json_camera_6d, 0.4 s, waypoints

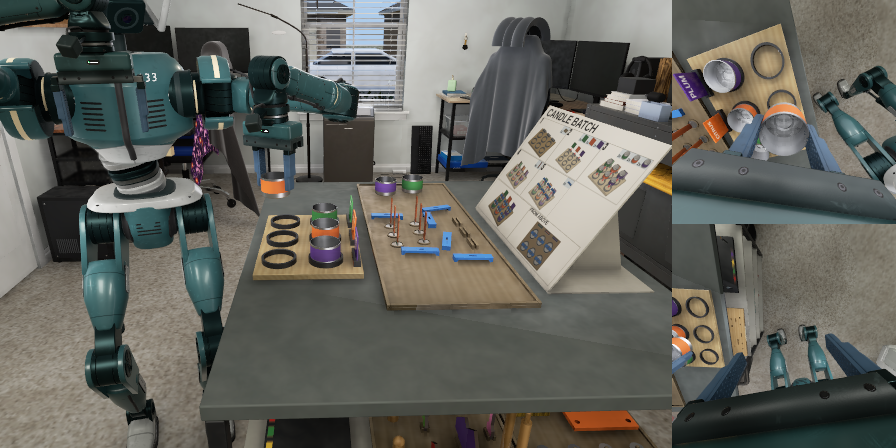R -396 -169 809, 0 92 38, -95 12 -28, 110. L -122 -85 941, 1 92 38, -88 -18 44, 56. Base. Camera 430, 0 -92 -38
{"right": {"position": [-0.396, -0.169, 0.809], "rotation": [0.306, 0.366, -0.879, -0.952, 0.116, -0.283], "gripper": 0.110}, "left": {"position": [-0.122, -0.085, 0.941], "rotation": [-0.472, 0.342, -0.813, -0.882, -0.176, 0.438], "gripper": 0.056}, "base": [0.000, 0.000, 0.000]}

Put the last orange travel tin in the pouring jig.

{"right": {"position": [-0.396, -0.170, 0.810], "rotation": [0.306, 0.366, -0.879, -0.952, 0.116, -0.283], "gripper": 0.110}, "left": {"position": [-0.122, -0.080, 0.945], "rotation": [-0.472, 0.340, -0.813, -0.882, -0.175, 0.438], "gripper": 0.047}, "base": [0.000, 0.000, 0.000]}
